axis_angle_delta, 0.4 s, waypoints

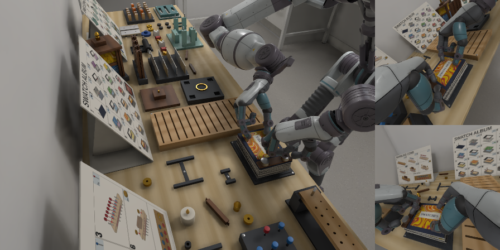R 610 149 73, 12 70 -70, 98 -17 -1, 26, tips 22 25 153, 22 90 154, 8 54 93. L 604 267 66, -1 0 -100, -76 65 1, 18, tips 25 -31 133, 25 -85 135, 9 -54 93. Base. Camera 1074 590 650, -33 -66 -67, -89 45 -1

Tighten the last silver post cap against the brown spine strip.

right position: 0.1 0.0 -0.6; rotation: -0.75 -0.64 -0.17 0.7; gripper: 2.8; thumb: -0.6 -0.1 -0.1; index: 0.0 0.0 0.1; middle: 0.0 0.0 0.0
left position: 0.1 0.1 -0.5; rotation: -0.01 -0.06 1.00 8.5; gripper: 1.8; thumb: 0.0 0.1 0.0; index: 0.0 0.0 0.0; middle: 0.0 0.0 0.0
base: 0.0 0.0 0.0
